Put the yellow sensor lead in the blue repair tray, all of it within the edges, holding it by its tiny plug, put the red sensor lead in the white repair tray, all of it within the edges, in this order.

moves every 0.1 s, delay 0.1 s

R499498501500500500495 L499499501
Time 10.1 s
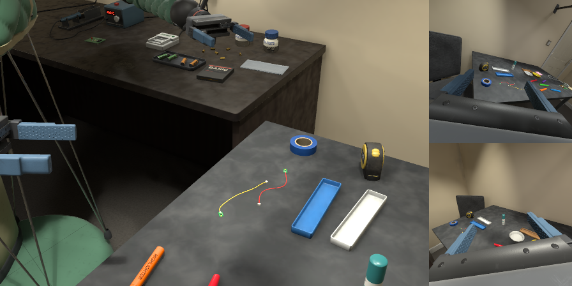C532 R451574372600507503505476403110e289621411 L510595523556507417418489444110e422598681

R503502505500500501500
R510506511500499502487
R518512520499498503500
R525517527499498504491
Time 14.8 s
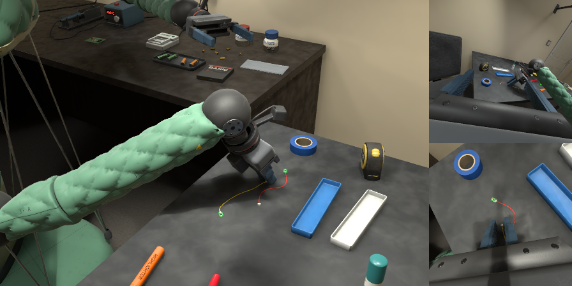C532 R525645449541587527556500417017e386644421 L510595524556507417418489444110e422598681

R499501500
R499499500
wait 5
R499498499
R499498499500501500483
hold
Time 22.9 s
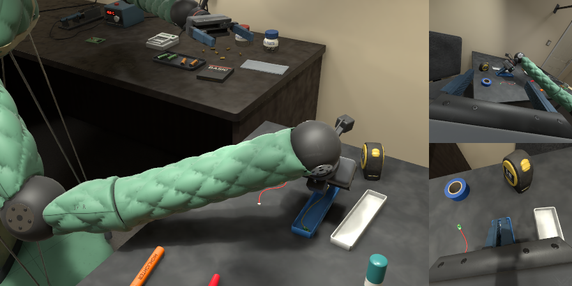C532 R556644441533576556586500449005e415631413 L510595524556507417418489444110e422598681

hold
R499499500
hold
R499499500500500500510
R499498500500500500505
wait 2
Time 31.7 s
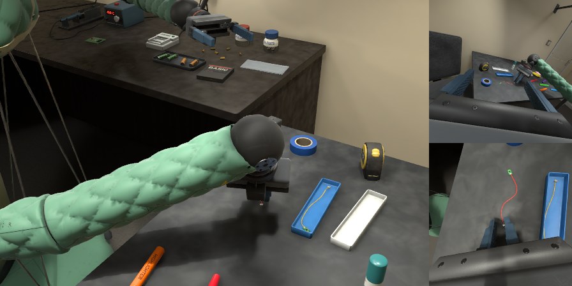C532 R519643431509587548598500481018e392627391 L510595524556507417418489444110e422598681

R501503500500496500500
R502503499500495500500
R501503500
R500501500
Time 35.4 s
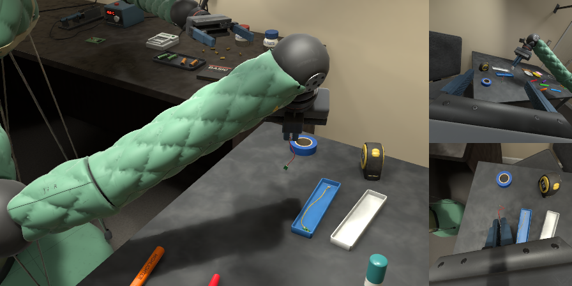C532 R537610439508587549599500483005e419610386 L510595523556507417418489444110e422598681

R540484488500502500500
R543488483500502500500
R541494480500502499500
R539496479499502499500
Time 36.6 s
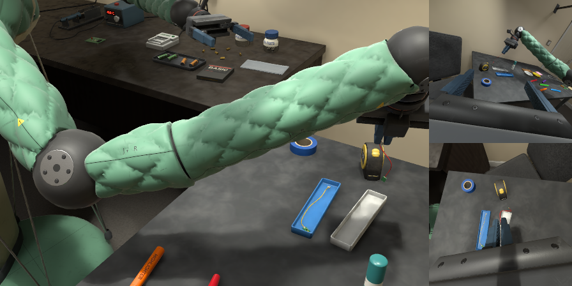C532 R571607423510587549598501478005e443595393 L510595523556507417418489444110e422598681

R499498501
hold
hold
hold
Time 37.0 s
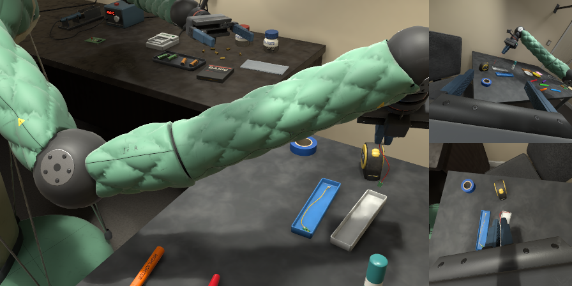C532 R571607423510587549598501478005e443595393 L510595524556507417418489444110e422598681

hold
hold
hold
hold
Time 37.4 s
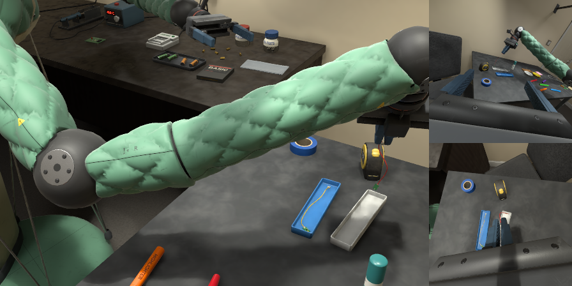C532 R571607423510587549598501478005e443595393 L510595523556507417418489444110e422598681

hold
hold
hold
R499502501
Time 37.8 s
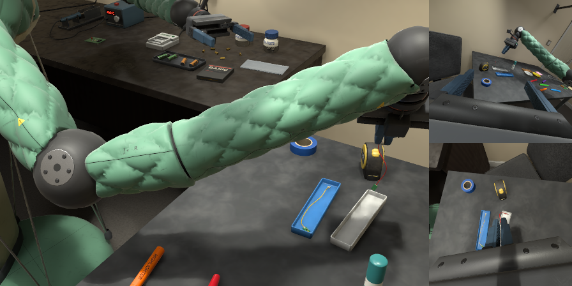C532 R571607423510587549598501478005e443595393 L510595523556507417418489444110e422598681

R500507501
R500511501
R499511500
R495510496
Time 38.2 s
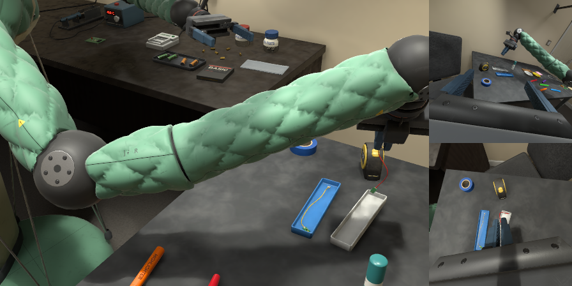C532 R571611423510587549598501478005e443597394 L510595523556507417418489444110e422598681

R491509491
R486509485
R483510482
R481514480
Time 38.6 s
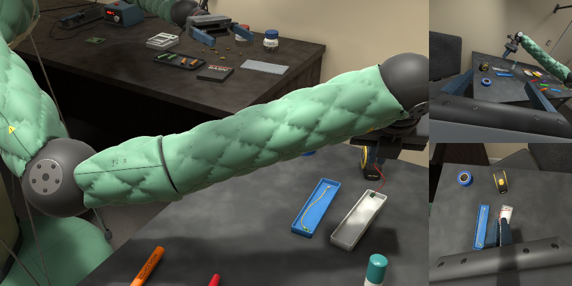C532 R566616418511587548598500478005e437599390 L510595524556507417418489444110e422598681

R482518480
R483522481
R484524482
R486526485
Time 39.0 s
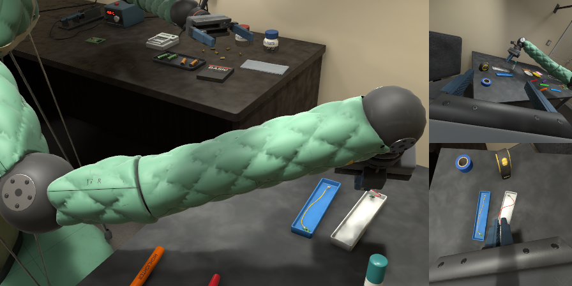C532 R559625409510587549598500478005e429602386 L510595523556507417418489444110e422598681

R487527488
R490527491
R492526493
R495521496
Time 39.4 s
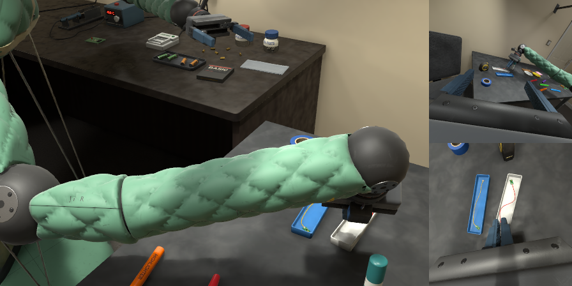C532 R555637405510587549598501478005e424606385 L510595523556507417418489444110e422598681

R496516497499500499500
R497511498
R497508499
R498504500
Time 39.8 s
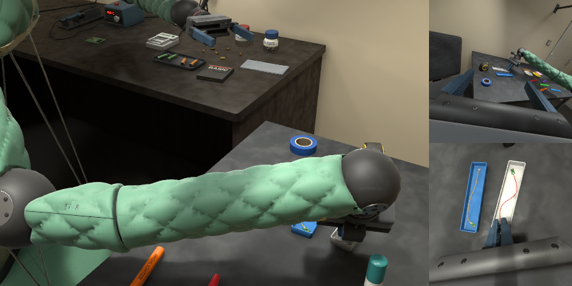C532 R554643404511587548598500478005e422607385 L510595523556507417418489444110e422598681

hold
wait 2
R499498501500500500510
R499498501500500500505
hold
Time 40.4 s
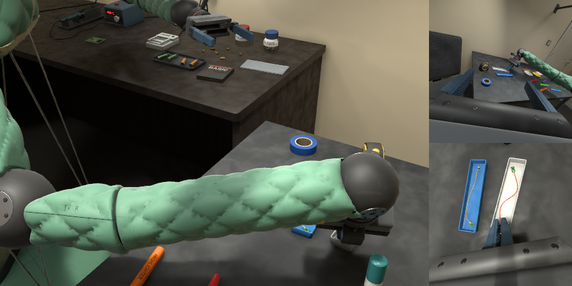C532 R554644404511587548598500478008e422607385 L510595523556507417418489444110e422598681

hold
hold
hold
R499493501
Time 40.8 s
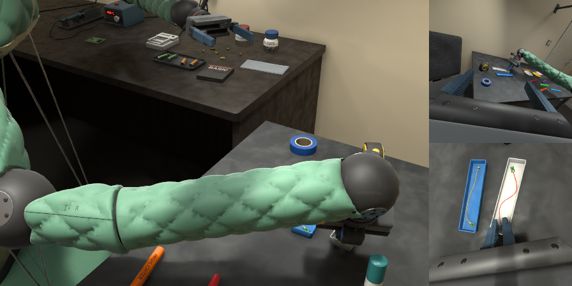C532 R554644404511587548598500478010e422607385 L510595523556507417418489444110e422598681

R499485501e507494498
R499473500500500500503
R499463500
R497456502500500500519
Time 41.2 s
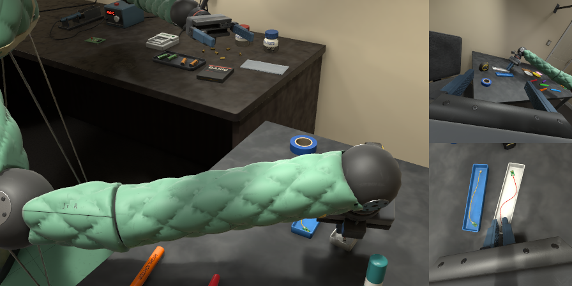C532 R554637404511587548598500478010e422605383 L510595523556507417418489444110e422598681

R492453504
R483456506500500500518
R474461508
R471466510500500500513
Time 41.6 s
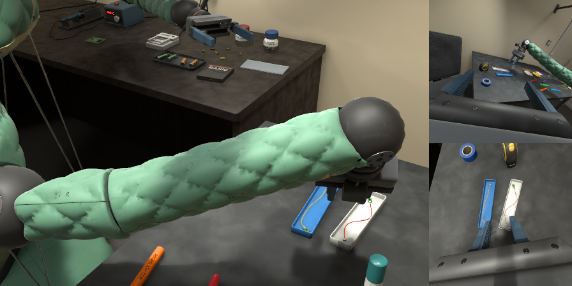C532 R548618406511587548598500478047e419602378 L510595523556507417418489444110e422598681

R471468510
R476475508501500501506
R483481507
R490489505
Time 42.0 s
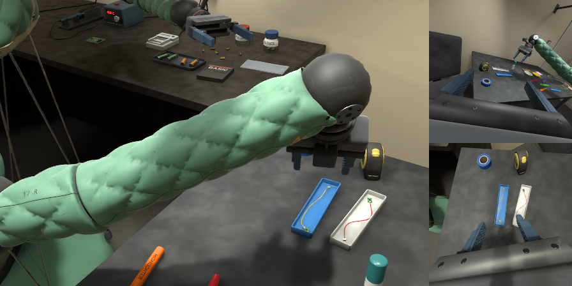C532 R539608409511587548598500478066e414602375 L510595523556507417418489444110e422598681

hold
R498497501
hold
hold
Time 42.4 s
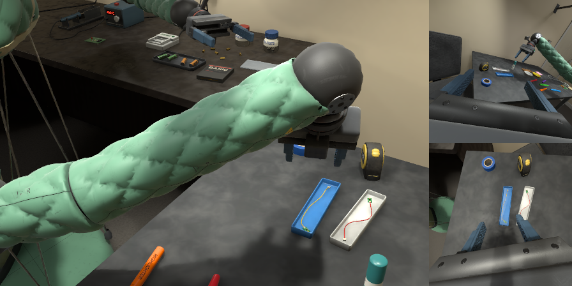C532 R538606409511587548598500478066e413602374 L510595523556507417418489444110e422598681

hold
hold
R499498501
hold
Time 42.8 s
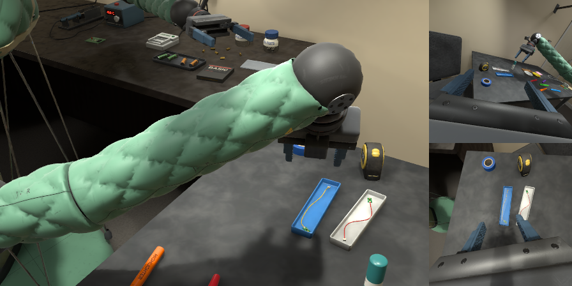C532 R538606409511587548598501478066e413602374 L510595523556507417418489444110e422598681

hold
hold
hold
hold
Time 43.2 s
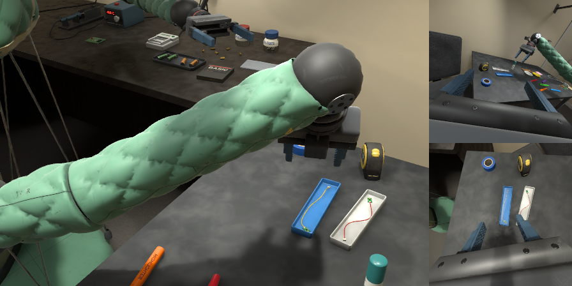C532 R538606409510587548598501478066e413602374 L510595523556507417418489444110e422598681

done
